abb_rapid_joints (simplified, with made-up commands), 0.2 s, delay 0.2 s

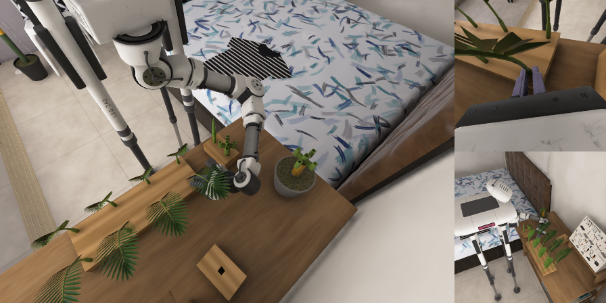R joints -71 63 105 117 -113 -98 96, 477 -58 53, -69 -43 -58, -52 86 -1, 11. Torso joints 673. Base. Camera 776 -173 754, -39 35 -85, 64 77 2
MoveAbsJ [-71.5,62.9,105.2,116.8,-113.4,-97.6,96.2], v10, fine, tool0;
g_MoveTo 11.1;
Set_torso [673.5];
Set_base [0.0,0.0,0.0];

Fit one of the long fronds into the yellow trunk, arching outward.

MoveAbsJ [-71.1,65.1,101.7,119.1,-117.3,-98.0,93.0], v150, fine, tool0;
g_MoveTo 0.0;
Set_torso [674.8];
Set_base [-0.1,-0.1,0.0];
